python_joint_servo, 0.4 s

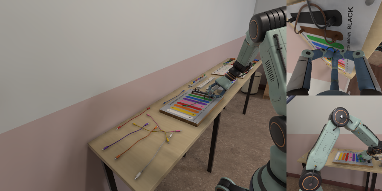R joints 60 21 108 58 65 121, 364 -307 51, 52 36 -77, -75 62 -21, 2, tips 0 -11 134, 4 3 129, -9 7 134. Torso joints 87. Base. Camera 53 584 495, 66 -62 -42, -72 -69 -9
arm.servo_j([1.040, 0.360, 1.881, 1.013, 1.139, 2.105])
arm.gripper.move(0.002)
arm.move_thumb(0.000, -0.011, 0.134)
arm.move_index(0.004, 0.003, 0.129)
arm.move_middle(-0.009, 0.007, 0.134)
torso.move(0.087)
base.move(0.000, 0.000, 0.000)

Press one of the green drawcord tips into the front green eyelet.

arm.servo_j([1.039, 0.357, 1.904, 1.024, 1.116, 2.088])
arm.gripper.move(0.000)
arm.move_thumb(0.000, -0.003, 0.128)
arm.move_index(0.002, 0.002, 0.129)
arm.move_middle(-0.003, 0.000, 0.127)
